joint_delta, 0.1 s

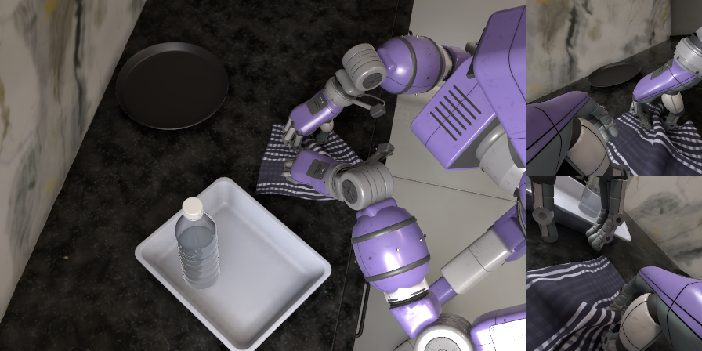R joints -22 26 64 141 62 -72 1, 245 -433 14, 2 0 -100, 98 -20 2, 19, tips 16 31 122, 21 62 124, 4 67 124, -12 65 122. L joints 88 -17 -74 95 44 -71 43, 298 -335 76, -24 -23 -94, -49 87 -9, 40, tips 15 -19 125, 21 -75 125, 4 -75 125, -13 -75 122. Torso joints 349. Camera 793 238 1259, -29 -45 -85, -85 52 2

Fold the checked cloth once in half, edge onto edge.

R504505495496496501503501t500498501i500500500m500498500r500495500 L500500500499500500500500t500500499i499500500
